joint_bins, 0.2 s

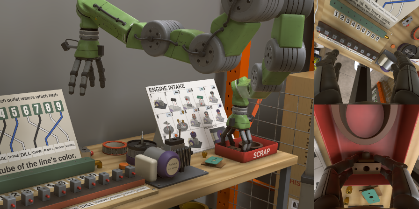R joints 58 -1 46 35 152 97 -67, 315 -559 30, 1 3 -100, -94 35 0, 33, tips 19 -25 145, 18 24 146, -18 38 146, -18 -40 146. L joints -15 34 51 25 125 142 -122, 628 51 332, 0 0 -100, 14 -99 0, 126, tips 18 74 147, 18 -74 147, -18 -74 147, -18 74 147. Torso joints 848. Base. Camera -265 1408 635, 42 -88 -21, -90 -44 5

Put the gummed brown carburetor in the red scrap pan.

128 128 128 128 128 128 128 73 128 127 128 128 129 128 128 129 128 128 127 128 128 128 128 128 128 128 128 255 128 128 128 128 128 128 128 128 128 128 128 128 128 128 128 128
